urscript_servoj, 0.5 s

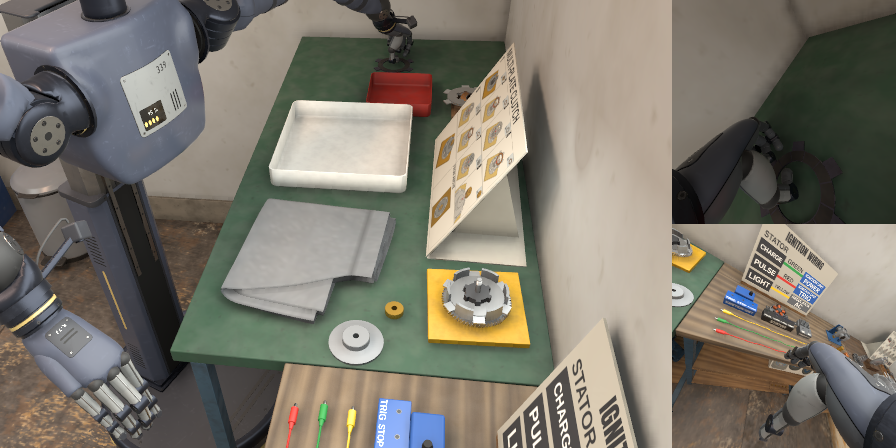R joints -3 142 -34 123 -17 4 148, 415 -447 1052, 0 0 -100, 100 0 0, 96, tips 15 -12 123, 21 106 124, 4 106 125, -13 107 122, -28 104 102. L joints 55 90 -119 38 129 -21 27, 185 912 850, 0 0 -100, -14 -99 0, 17, tips 17 -24 107, 17 -69 108, 6 -43 74, -10 -40 66, -21 -39 60. Torso joints 722. Camera 892 -688 1705, -39 65 -65, 87 49 -4
servoj([-0.0571, 2.4816, -0.6010, 2.1546, -0.3008, 0.0669, 2.5813]) # right
rq_move(0) # right
set_thumb([0.015, -0.012, 0.123]) # right
set_index([0.021, 0.106, 0.124]) # right
set_middle([0.004, 0.106, 0.125]) # right
set_ring([-0.013, 0.107, 0.122]) # right
set_little([-0.028, 0.104, 0.102]) # right
servoj([0.9609, 1.5686, -2.0805, 0.6674, 2.2491, -0.3636, 0.4768]) # left
rq_move(210) # left
set_thumb([0.017, -0.024, 0.107]) # left
set_index([0.017, -0.069, 0.108]) # left
set_middle([0.006, -0.043, 0.074]) # left
set_ring([-0.010, -0.040, 0.066]) # left
set_little([-0.021, -0.039, 0.060]) # left
set_torso([0.722])

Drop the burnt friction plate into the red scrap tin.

servoj([-0.0580, 2.4832, -0.6000, 2.1554, -0.3002, 0.0662, 2.5821]) # right
servoj([0.9348, 1.5459, -2.0976, 0.6420, 2.3298, -0.3548, 0.4332]) # left
rq_move(227) # left
set_thumb([0.018, -0.029, 0.106]) # left
set_index([0.017, -0.065, 0.107]) # left
set_middle([0.006, -0.044, 0.075]) # left
set_ring([-0.010, -0.040, 0.067]) # left
